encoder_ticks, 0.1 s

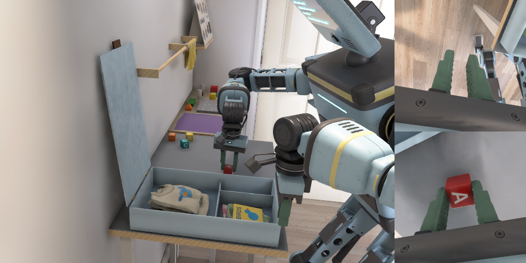R joints 101 47 -92 123 -104 85 11, 398 -181 65, 0 0 -100, 91 -41 0, 31. L joints 120 65 -91 131 -86 91 -129, 375 270 179, 0 0 -100, -27 -96 0, 18. Torso joints 428. Base. Camera 663 890 648, -13 -92 -38, -99 12 4
3202,2578,999,3447,867,3015,2176,31,3412,2783,1009,3542,1072,3086,582,18,428,0,0,2048

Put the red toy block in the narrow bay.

3225,2568,1030,3469,911,3051,2275,22,3412,2783,1009,3542,1072,3086,582,18,428,0,0,2048
